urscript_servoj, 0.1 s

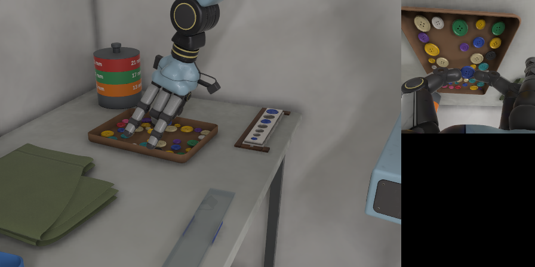R joints -5 27 -2 122 4 13 -95, 682 34 63, 30 1 -95, -9 100 -1, 22, tips 0 -25 158, 30 116 164, 0 21 160, -30 118 163. Torso joints 435. Base. Camera 107 836 479, 46 -78 -42, -86 -51 0
servoj([-0.0911, 0.4734, -0.0422, 2.1296, 0.0670, 0.2330, -1.6661])
rq_move(218)
set_thumb([0.000, -0.025, 0.158])
set_index([0.030, 0.116, 0.164])
set_middle([0.000, 0.021, 0.160])
set_ring([-0.030, 0.118, 0.163])
set_torso([0.435])
set_base([0.000, 0.000, 0.0000])

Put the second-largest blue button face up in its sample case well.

servoj([-0.0769, 0.4188, -0.0338, 2.2699, 0.1310, 0.0320, -1.6023])
rq_move(222)
set_thumb([0.000, -0.024, 0.157])
set_middle([0.000, 0.019, 0.159])
set_ring([-0.030, 0.120, 0.162])
